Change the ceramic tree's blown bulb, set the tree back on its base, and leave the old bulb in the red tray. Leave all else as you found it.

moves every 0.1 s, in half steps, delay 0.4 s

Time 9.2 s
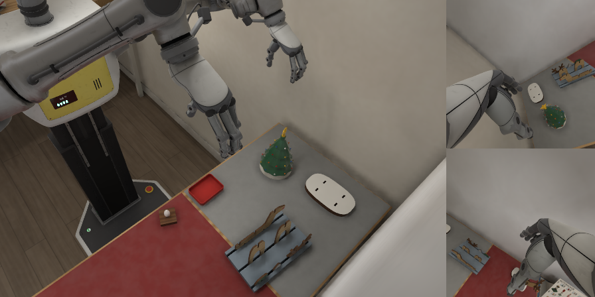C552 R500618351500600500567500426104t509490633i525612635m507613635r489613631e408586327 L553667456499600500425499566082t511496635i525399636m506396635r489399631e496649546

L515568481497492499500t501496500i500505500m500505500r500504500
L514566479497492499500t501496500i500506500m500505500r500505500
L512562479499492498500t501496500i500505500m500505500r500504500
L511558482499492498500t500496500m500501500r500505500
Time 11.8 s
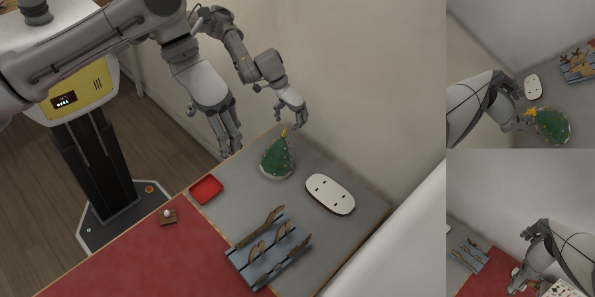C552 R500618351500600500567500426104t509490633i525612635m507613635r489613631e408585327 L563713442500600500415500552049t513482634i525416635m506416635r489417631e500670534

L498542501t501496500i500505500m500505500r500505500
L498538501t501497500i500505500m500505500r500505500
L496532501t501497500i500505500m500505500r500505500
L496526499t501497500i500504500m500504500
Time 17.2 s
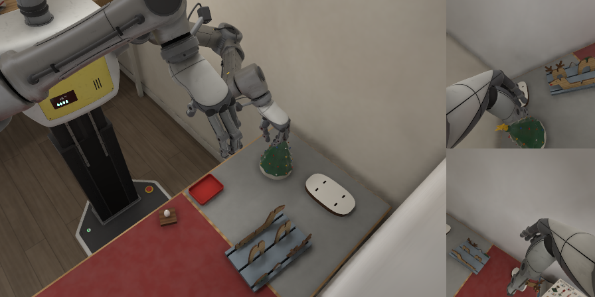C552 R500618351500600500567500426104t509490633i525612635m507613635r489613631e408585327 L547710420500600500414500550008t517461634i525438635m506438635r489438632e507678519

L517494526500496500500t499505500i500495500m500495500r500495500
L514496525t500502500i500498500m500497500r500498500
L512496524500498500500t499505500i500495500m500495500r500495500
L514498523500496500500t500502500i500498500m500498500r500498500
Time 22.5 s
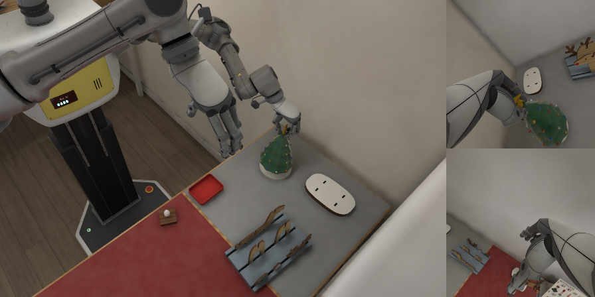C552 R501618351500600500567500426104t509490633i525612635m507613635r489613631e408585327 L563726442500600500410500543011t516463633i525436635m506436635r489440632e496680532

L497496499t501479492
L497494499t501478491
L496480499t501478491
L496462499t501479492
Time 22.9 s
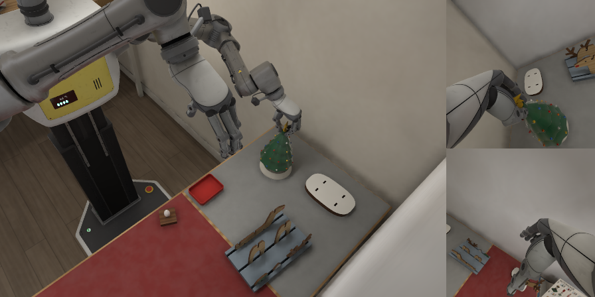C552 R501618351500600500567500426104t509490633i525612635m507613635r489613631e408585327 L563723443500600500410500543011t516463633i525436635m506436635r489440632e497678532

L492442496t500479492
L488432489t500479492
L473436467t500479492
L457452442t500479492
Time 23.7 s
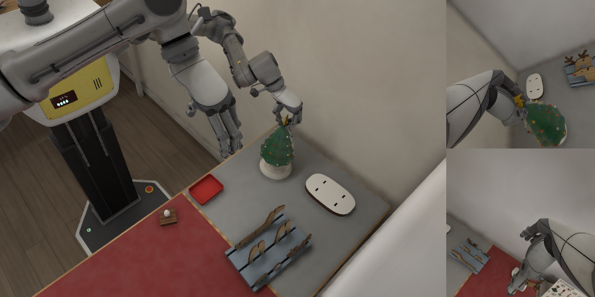C552 R500618351500600500567500426104t509490633i525612635m507613635r489613631e408585327 L560710438501600500410500543011t516463633i525436635m506436635r489440632e501672531

L440528418t500479492
L446536429t500479492e505548431
L451548438499500503500t500479492i498514494e495548439
L456554441t500479492e488548443
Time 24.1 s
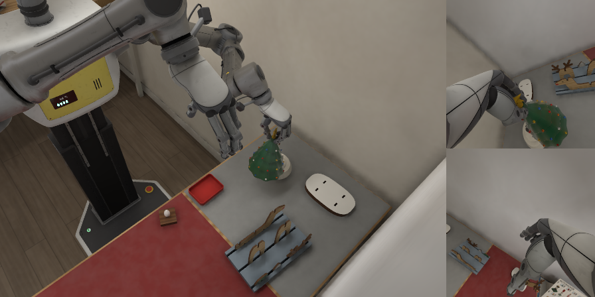C552 R501618350500600500567500426104t509490633i525612635m507613635r489613631e408585327 L547710420501600501409500542011t516463633i525436635m506436635r489440632e507679518

L458558442t500479492e485548446
L458560446t500479492e482546449
L462552453t499479492e482540455
L470544464t499479492e483530466
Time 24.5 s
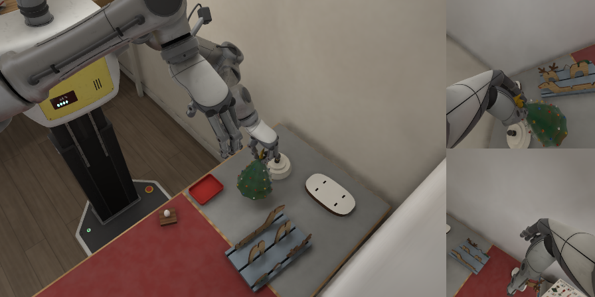C552 R501618350500600500567500426104t509490633i525612635m507613635r489613631e408585327 L537719405500600500409499542011t516463633i525436635m506436635r489440632e508689504

L480532477t499479492e489520478
L488526489t499479492e490512488
L494520495t499479492e492508496
L496518499t499479492e493506498
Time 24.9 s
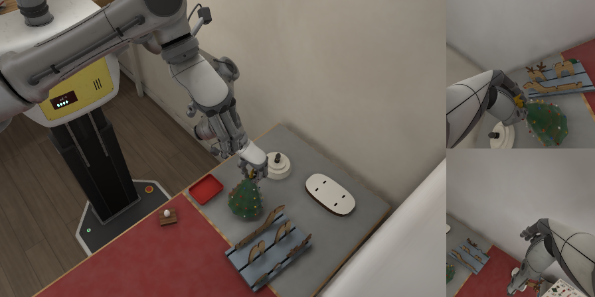C552 R501618350500600500567500426104t509490633i525612635m507613635r489613631e408585327 L530731395499600500409499542011t516463633i525436635m506436635r489440632e504698493

Lt499479492e497504499
L498500501499500498500t499479492
Lt499478492i498513495
Lt499478492
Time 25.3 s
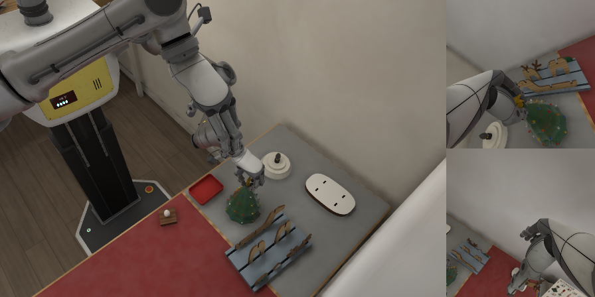C552 R501618351500600500567500426104t509490633i525612635m507613635r489613631e409585327 L528737392499600500410499543011t516463633i525436635m506436635r489440632e502702491

L498502501t499483494i499510496m500506497
L498500501t500494498i500503499m500502499
L498498501t500500499i500499500m500499500
Lt500501500r500499500
Li500499500m500499500r500498500
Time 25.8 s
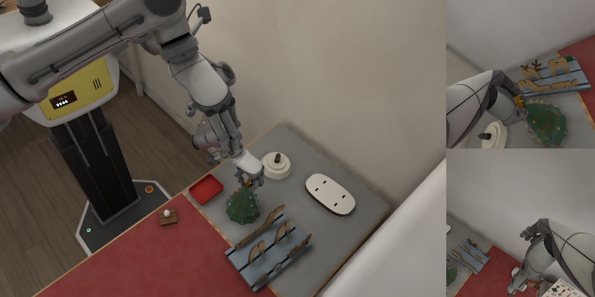C552 R500618351500600500567500426104t509490633i525612635m507613635r489613631e409585327 L528738392500600500410500543011t516464633i524436635m506436635r489440632e501702491

Li500499500m500499500r500498500
Lt500501500i500497500m500497500r500496500
Lm500497500
Lt500500499
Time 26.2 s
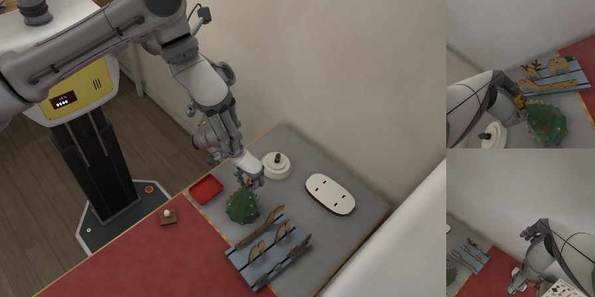C552 R501618350500600500567500426104t509490633i525612635m507613635r489613631e409585327 L528738392500600500409500543015t516467634i525435635m506435635r489440632e501702491

hold
L496496501t500500499i500498500m500498500r500498500
L496484501t500502500i500496500m500496500r500494500
L497472499r500492500
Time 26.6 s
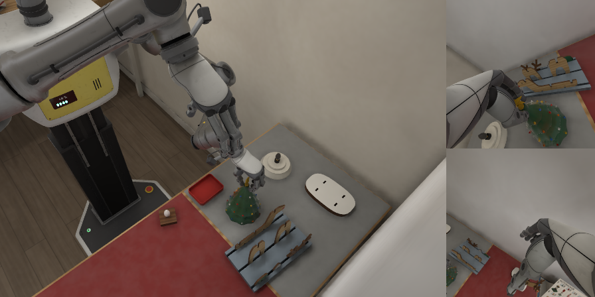C552 R500618351500600500567500426104t509490633i525612635m507613635r489613631e409585327 L528738392500600500409500543021t515469634i525433635m506432635r489435632e501702491

L497466499t499504501i500495501m500495501r500491500
L496462499r500495500
L496450501t499505500i500494500m500495500r500495500
L498438501t500501501i500498500m500499500r500499500e525478486
L499432503t499504500i500496500m500496500r500496500e527474485
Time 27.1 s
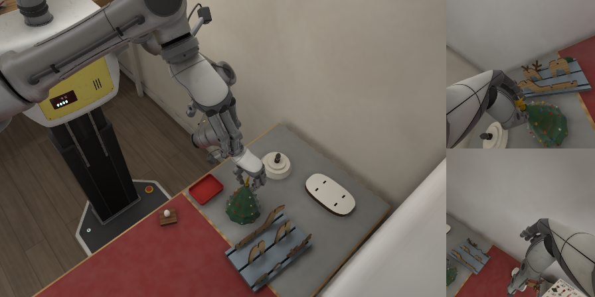C552 R501618351500600500567500426104t509490633i525612635m507613635r489613631e409585327 L528735392500600500409500543026t515470633i525429635m506429635r489430632e502702491

L503436510t499504500i500496500m500496500r500496500e525474492
L519456532e515474522
L537482556500502500500e507472556
L552500578500504500500e498466587
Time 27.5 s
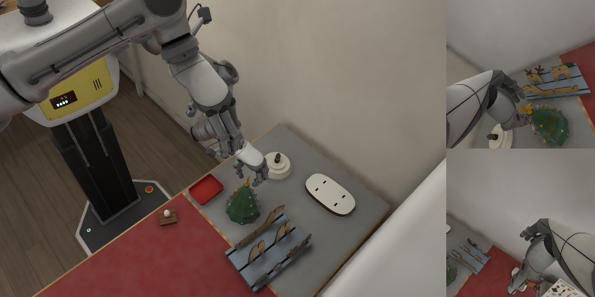C552 R500618350500600500567500426104t509490633i525612635m507613635r489613631e409585327 L528726392500600500409500542035t514475634i525423635m506424635r489423632e505699489

L561510592500504500500
L563524593500504500500
L559540588500504500500
L555558579499504498500
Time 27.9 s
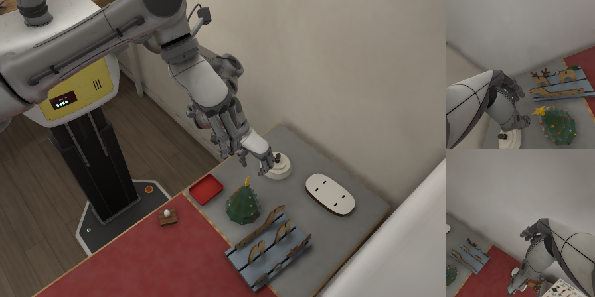C552 R500618350500600500567500426104t509490633i525612635m507613635r489613631e409585327 L532717398500600500410500543043t514479634i525420635m506420635r489419632e508694495

L549570575i500501500
L545578570501502497500
L545582570501504497500
L544580566e477500528
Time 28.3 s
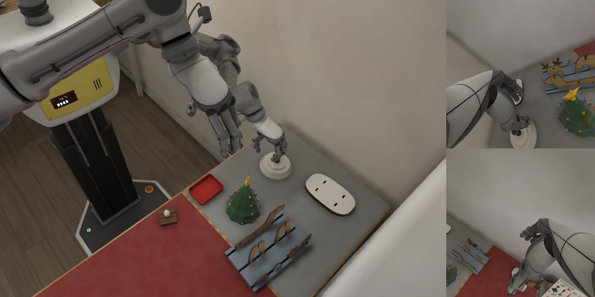C552 R501618351500600500567500426104t509490633i525612635m507613635r489613631e408585327 L546722417499600500411499546043t514479634i525419635m506420635r489419632e505686515

L541574563500502500500r500501500e481500521
L531560551t500499500m500501500e487504511
L519540534499502498500
L507520517
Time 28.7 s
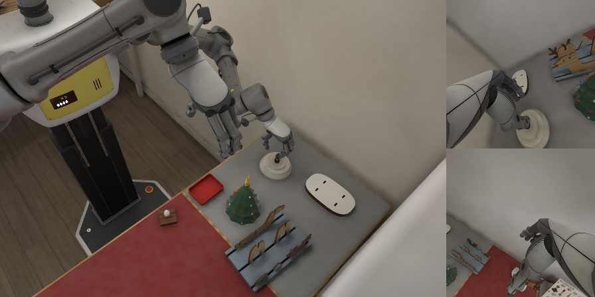C552 R500618350500600500567500426104t509490633i525612635m507613635r489613631e408585327 L556738431500600500412500548043t514479634i525420635m506420635r489419632e498685525

L502506506
hold
hold
hold
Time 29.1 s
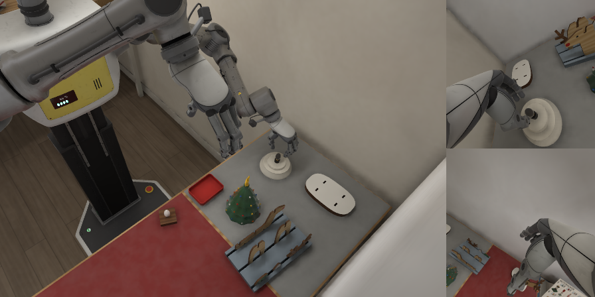C552 R501618351500600500567500426104t509490633i525612635m507613635r489613631e408585327 L563751442499600500413499550042t514479634i525420635m506420635r489420632e495685529

hold
L497496499
hold
hold
L496498499
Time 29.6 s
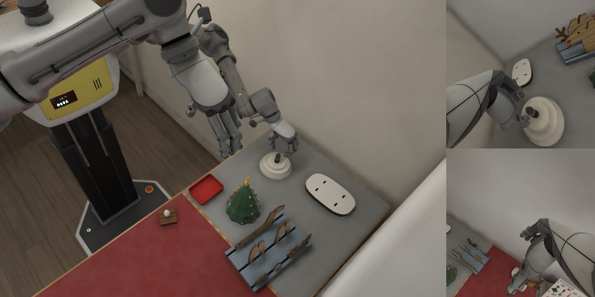C552 R501618351500600500567500426104t509490633i525612635m507613635r489613631e408585327 L564752443500600500413500550042t514478634i525420635m506421635r489420632e494686529

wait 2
L497496499e515482500
Le537448503
Le551422503
Le554416498
Le551418490
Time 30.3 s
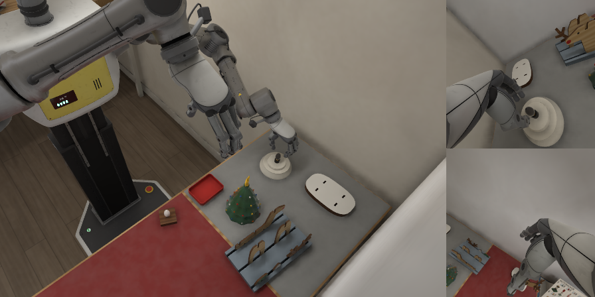C552 R500618351500600500567500426104t509490633i525612635m507613635r489613631e408585327 L564752442500600500413500550042t514478634i525420635m506421635r489420632e494686529

Le548422485
Le542430480
Le537440478
Le534446475
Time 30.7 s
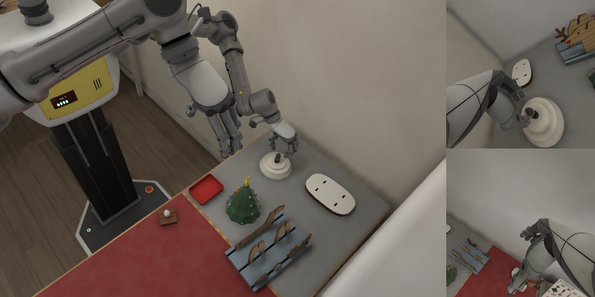C552 R501618351500600500567500426104t509490633i525612635m507613635r489613631e408585327 L564752442501600501413500550042t514478634i525420635m506421635r489420632e503673529

Le533450471
Le530452469
Le528458468
Le521468474
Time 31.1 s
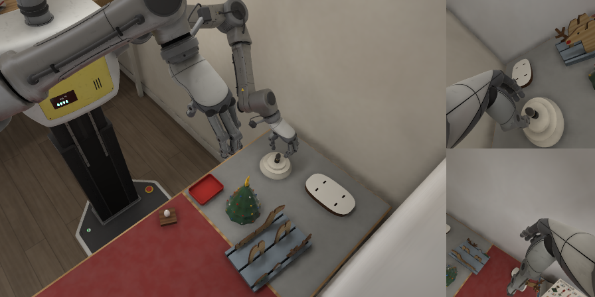C552 R500618350500600500567500426104t509490633i525612635m507613635r489613631e408585327 L564752442501600500413500550042t514478634i525420635m506421635r489420632e511658526

hold
L496498501
hold
hold
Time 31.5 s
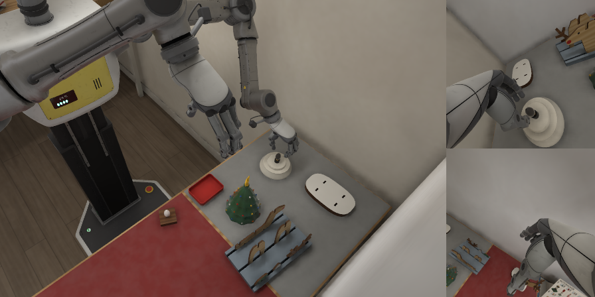C552 R501618351500600500567500426104t509490633i525612635m507613635r489613631e408585327 L564752442501600500413500550042t514478634i525420635m506421635r489420632e517648521

L497500499500526500500m500501500r500502500
L497500499500554500500t501496500i500504500m500504500r500504500
L498502501500582500500t500494499i500503499m500502499
L496502501500600500500t500499500i500501500m500501500
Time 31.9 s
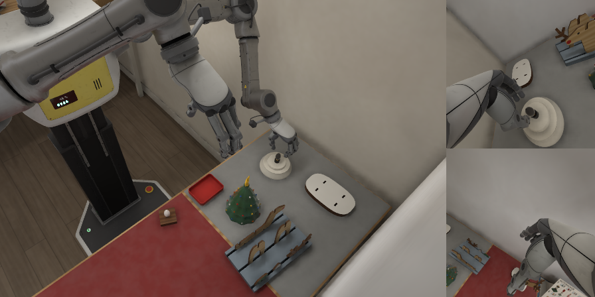C552 R500618351500600500567500426104t509490633i525612635m507613635r489613631e408585327 L564752442500600500413500550042t514478634i525420635m506421635r489420632e518646520

L496500501498608501500t500501500
L496500501498610501500t500492499i500504500m500503500e523518455
L496502501501612502500t500500501i500501500m500501500
L496502501501612502500t500498500i500501500m500501500
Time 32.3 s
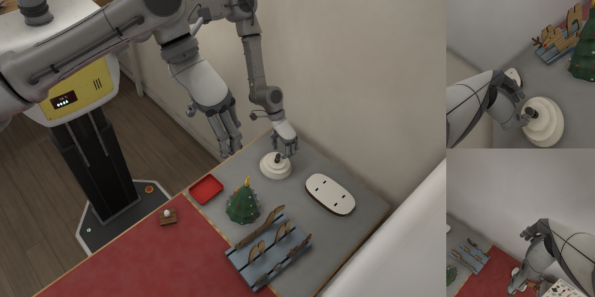C552 R500618350500600500567500426104t509490633i525612635m507613635r489613631e408585327 L564753442500600501434500575036t514475634i525423635m506423635r489423632e518645520

L498500501501612502500t499503500m500499500
L498500501503610501500
L496500499503610501500t500502500
L496502499503612501500
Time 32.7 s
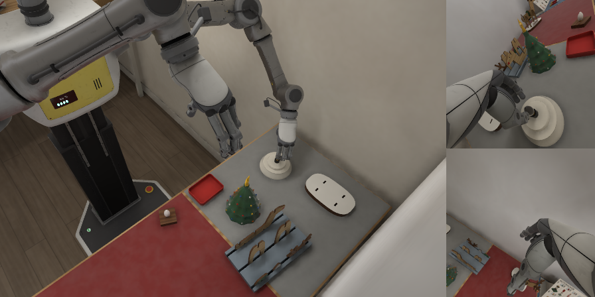C552 R501618351500600500567500426104t509490633i525612635m507613635r489613631e408585327 L564753442501600500506500600030t515471634i525425635m506425635r489424632e521647513

L495500497503612501500
L495500497504612499500
L495500497504610499500
L496500499504610499500
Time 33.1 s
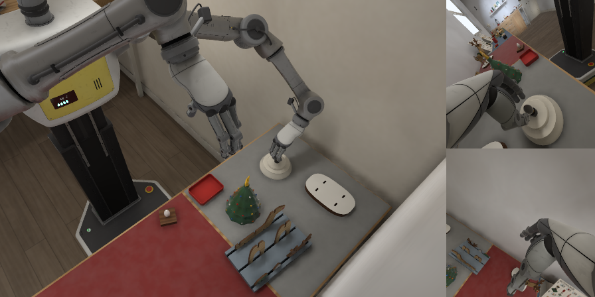C552 R501618351500600500567500426104t509490633i525612635m507613635r489613631e408585327 L564754443500600499581500559034t515474634i525425635m506424635r489424632e527655495

L496500499504610501500
L494500500504612501500
L494500500502612499500
L495500497502612499500
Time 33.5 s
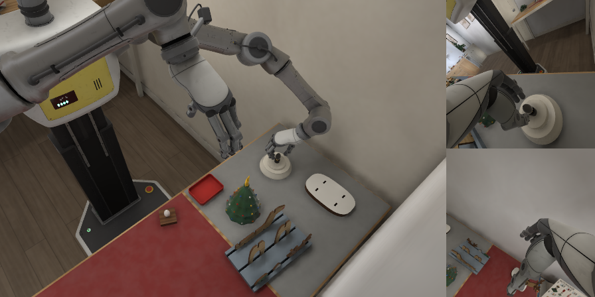C552 R501618350500600500567500426104t509490633i525612635m507613635r489613631e408585327 L564755442500600499599499485034t514474634i525425635m506424635r489424632e529659476

L496500499502612499500e508454472
L496500499502610499500
L496500499502610499500
L495500497502610499500
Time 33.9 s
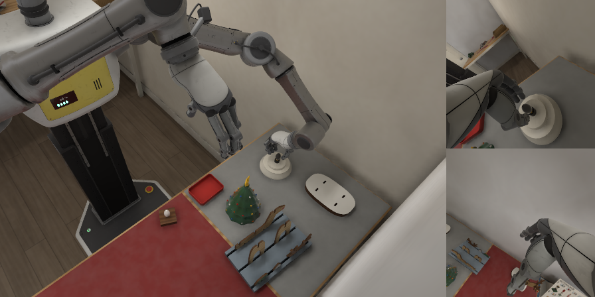C552 R501618350500600500567500426104t509490633i525612635m507613635r489613631e408585327 L564756442500600499567499425034t514474634i525425635m506424635r489424632e531652467

L495500497502612499500
L496502499500612500500
L496502499500612500500
L494502500499608498500
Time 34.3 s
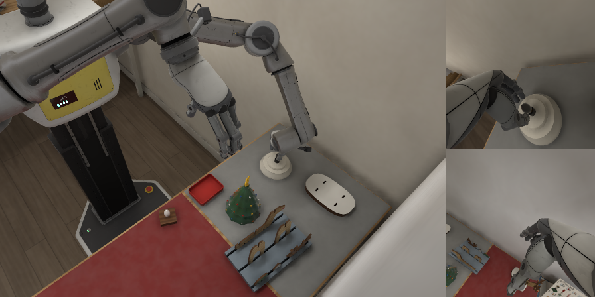C552 R500618350500600500567500426104t509490633i525612635m507613635r489613631e408585327 L563757442500600500485500401034t514474634i525425635m506424635r489424632e532642465

L493500498499592498500e499488544
L493500498500572500500
L496500499500542500500
hold
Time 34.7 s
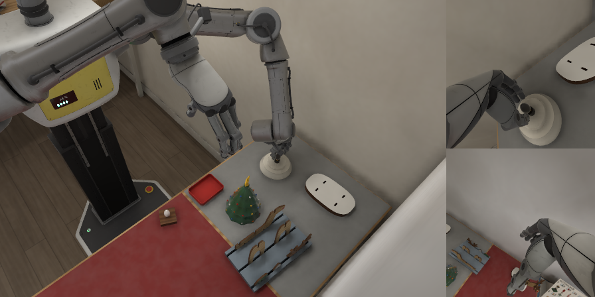C552 R500618351500600500567500426104t509490633i525612635m507613635r489613631e408585327 L564757442500600500419500441034t514474634i525425635m506424635r489424632e533633469

hold
L496498499
Lt500499500i500501500m500502500r500502500
L496502501t500498500m500501500
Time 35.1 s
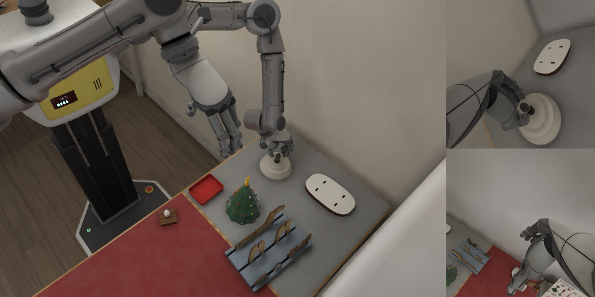C552 R500618351500600500567500426104t509490633i525612635m507613635r489613631e408585327 L563758442500600501402500480034t514474634i525425635m506424635r489424632e533631476

L498508501t501491498i500504499m500502499r500503500
L498512501t500499500i500502500m500502500
L497510499t500498500m500501500
L497504499t500490498i499505499m500503499
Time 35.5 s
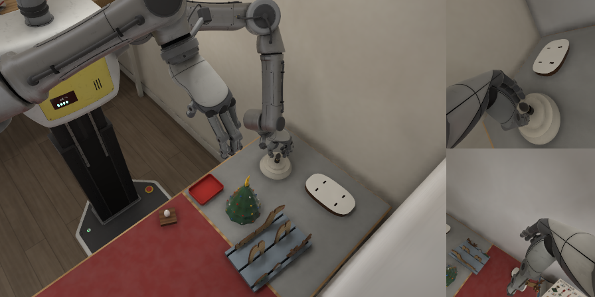C552 R500618350500600500567500426104t509490633i525612635m507613635r489613631e408585327 L563758442500600500402500480033t515474634i525425635m506425635r489425632e532631477

Lt500500501i500501501m500501501
Lt500496499i500503500m500502500
Lt500490497i500506498m500504499r500505500
Lt502478492i499513495m500508497r500507500
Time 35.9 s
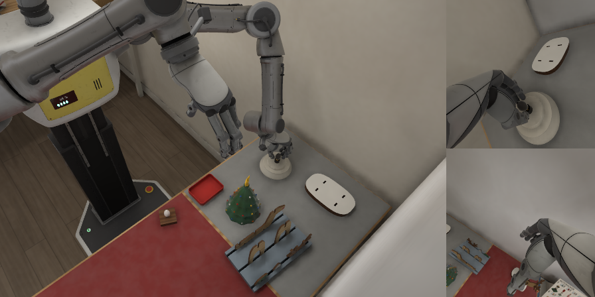C552 R501618351500600500567500426104t509490633i525612635m507613635r489613631e408585327 L563761442500600500402500480027t515470633i525428635m506427635r489427632e533633476

L498498501t502478492i499513496m500508498
Lt501479492
Lt501479492
Lt502478492i498512496m500506498r500502500
